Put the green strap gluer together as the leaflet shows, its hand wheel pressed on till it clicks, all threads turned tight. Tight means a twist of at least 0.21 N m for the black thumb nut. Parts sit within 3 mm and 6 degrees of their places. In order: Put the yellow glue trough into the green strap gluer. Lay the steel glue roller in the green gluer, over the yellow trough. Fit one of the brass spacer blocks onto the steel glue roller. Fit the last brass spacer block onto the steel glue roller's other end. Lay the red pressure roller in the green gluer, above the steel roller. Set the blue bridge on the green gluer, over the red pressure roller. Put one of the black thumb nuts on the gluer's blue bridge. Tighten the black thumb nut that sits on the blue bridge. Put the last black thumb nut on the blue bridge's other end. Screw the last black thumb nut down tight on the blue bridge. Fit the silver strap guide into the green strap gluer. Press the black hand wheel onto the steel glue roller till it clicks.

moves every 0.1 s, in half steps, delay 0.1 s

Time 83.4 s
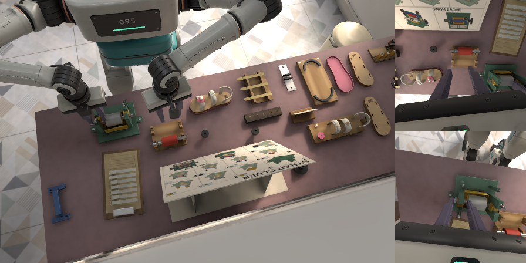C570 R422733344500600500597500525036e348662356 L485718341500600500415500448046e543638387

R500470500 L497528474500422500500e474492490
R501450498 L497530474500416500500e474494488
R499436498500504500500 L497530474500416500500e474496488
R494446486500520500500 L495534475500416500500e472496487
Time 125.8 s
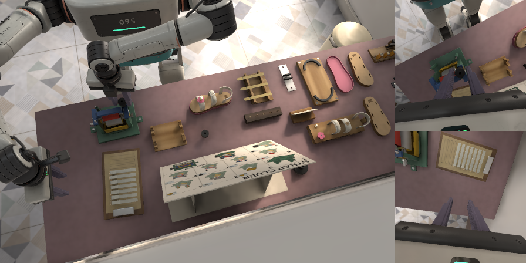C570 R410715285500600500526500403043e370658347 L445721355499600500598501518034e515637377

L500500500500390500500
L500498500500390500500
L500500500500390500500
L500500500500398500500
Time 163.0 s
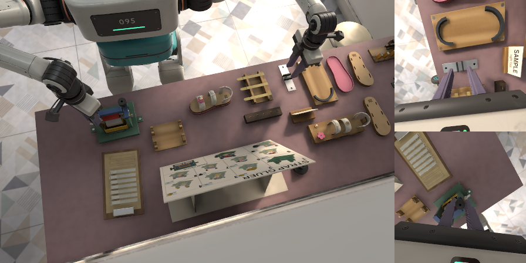C570 R423721339500600500421500561027e353640364 L600739401500600500525500403038e578685472

R500502506501612498500
R500502506501606498500
R500502506501566498500
hold
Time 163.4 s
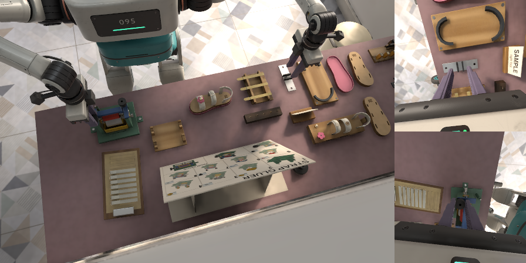C570 R423721339500600500491500600027e357633369 L600739402500600500525500403038e578685472

hold
hold
R500500500500500500500
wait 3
R501500502500492500510 L500512500
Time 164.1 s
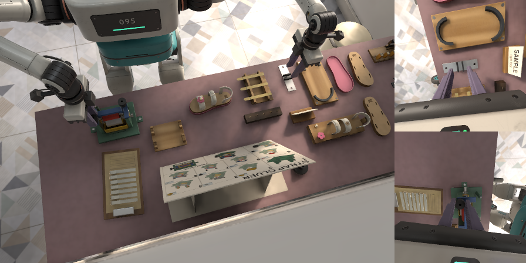C570 R423721339500600500493500600027e357633369 L600739402500600500525500403038e578685472

R501502504500480500507 L500526500
R501502504500444500500 L500538500
R501502504502406501500 L498544501
R501502504502390501500 L498540501
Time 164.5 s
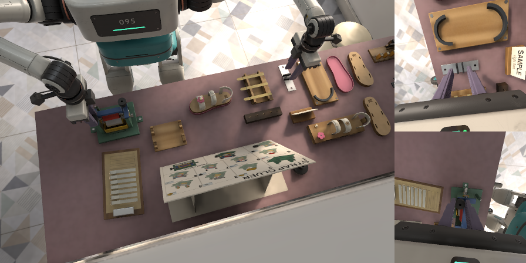C570 R423721339500600500472500596028e356635368 L600744401500600500525500403038e577685472

R500500500500388500500 L500530500
R500500500498388499500e489522488 L500516500
R500500500500388500500
R500500500500388500500
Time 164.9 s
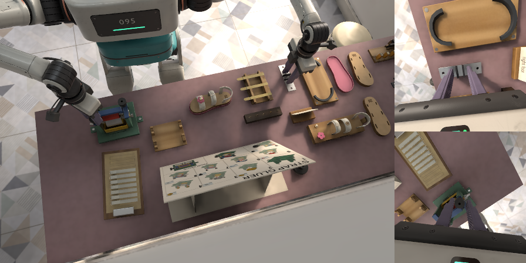C570 R423721340500600500409500542034e353641364 L600751402500600500525500403038e577685473

R501500498500388500500
R500500500500388500500e497520491
R500500500500388500500
R500500500500388500500
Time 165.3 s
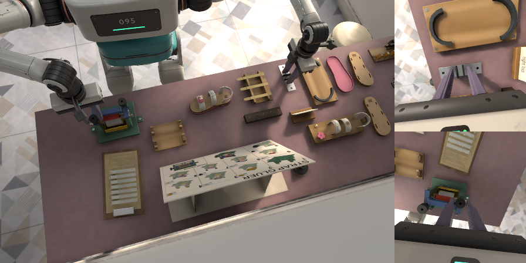C570 R423721340500600500414500450034e351648360 L600751402500600500525500403038e577685473

R500500500500388500500e497520491
R500500500499388502500
R500500500499388502500
R500500500500388500500e498518493
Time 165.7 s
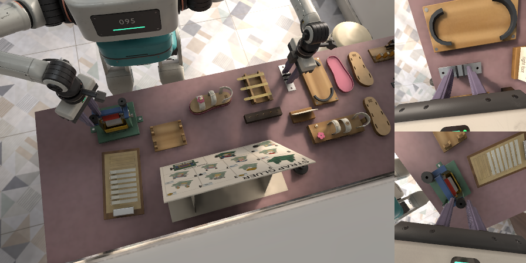C570 R423721340500600500471500404034e350651359 L600750402500600500525500403038e577685473

R500500500500388500500
R500500500500388500500
R500500500500388500500e500516494
R500500500499388502500
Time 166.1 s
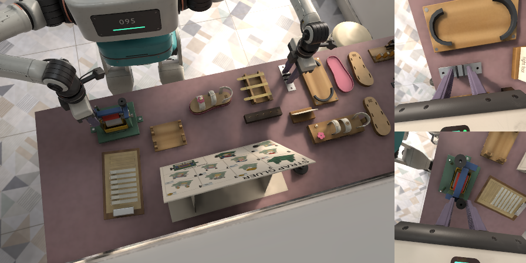C570 R423721340500600499554499416034e350656357 L600751402500600500525500403038e577685473

R500500500499386502500
R500502500500386500500e500518494
R500502500500388500500
R500500500499388502500
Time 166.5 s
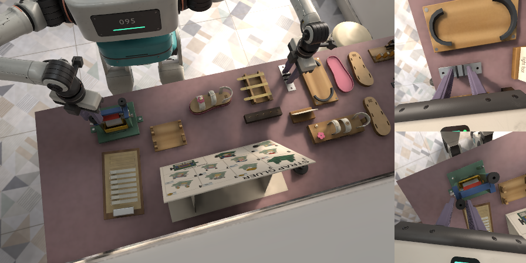C570 R423721340501600500599499486034e349660356 L600750402500600500525500403038e577685473

R500500500499388502500e504510495
R500500500499388502500
R500498500499396502500
R500500500500436500500
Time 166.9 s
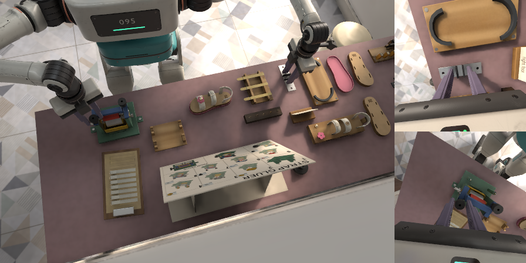C570 R423721340500600500575500566034e349663354 L600751402500600500525500403038e577685473

R500500500500478500500
hold
hold
R500502500500506500483
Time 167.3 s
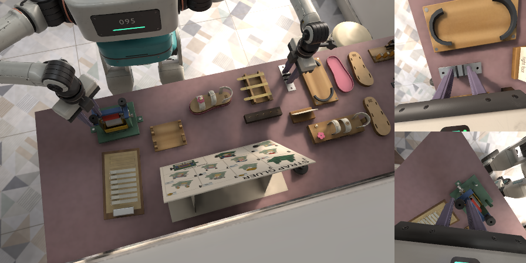C570 R423721340500600500553500585034e350665354 L600750402500600500525500403038e577685473

R500500500500518500500
R500500500500558500500e499488504
R500500500501598498500
R502500501501614498500
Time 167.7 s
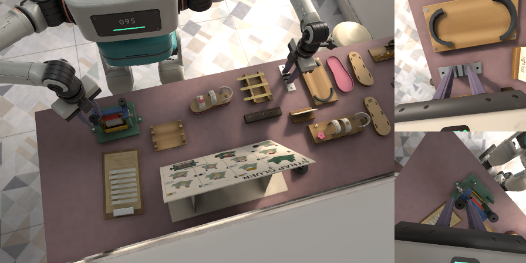C570 R423721340500600500577500564027e349663355 L600750402500600500525500403038e577685473

R502500501501616498500e500478508
R500500500501616498500
R500500500501618498500
R498500499501618498500
